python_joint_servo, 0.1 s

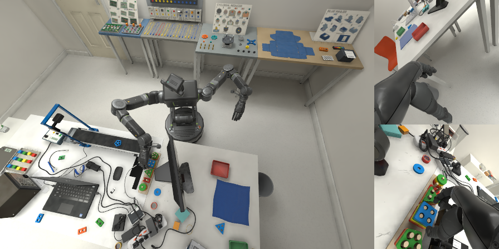R joints -30 137 50 99 81 -61 72, 641 -260 90, 0 0 -100, 96 -27 0, 56, tips 15 11 124, 24 82 125, 6 82 125, -10 40 65, -22 40 58. L joints 105 140 -73 127 124 -69 -39, 248 473 72, 0 0 -100, -91 42 0, 96, tips 15 12 123, 21 -106 124, 4 -106 125, -13 -107 122, -28 -104 102. Torso joints 83. Base. Camera 909 52 1163, -47 -1 -88, 5 100 -3
right.servo_j([-0.526, 2.390, 0.877, 1.730, 1.411, -1.069, 1.256])
right.gripper.move(0.056)
right.move_thumb(0.015, 0.011, 0.124)
right.move_index(0.024, 0.082, 0.125)
right.move_middle(0.006, 0.082, 0.125)
right.move_ring(-0.010, 0.040, 0.065)
right.move_little(-0.022, 0.040, 0.058)
left.servo_j([1.838, 2.441, -1.283, 2.211, 2.159, -1.203, -0.688])
left.gripper.move(0.096)
left.move_thumb(0.015, 0.012, 0.123)
left.move_index(0.021, -0.106, 0.124)
left.move_middle(0.004, -0.106, 0.125)
left.move_ring(-0.013, -0.107, 0.122)
left.move_little(-0.028, -0.104, 0.102)
torso.move(0.083)
base.move(0.000, 0.000, 0.000)

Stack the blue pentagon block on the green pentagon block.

right.servo_j([-0.446, 2.252, 0.881, 1.768, 1.478, -1.053, 1.003])
right.move_ring(-0.010, 0.040, 0.066)
right.move_little(-0.022, 0.040, 0.059)
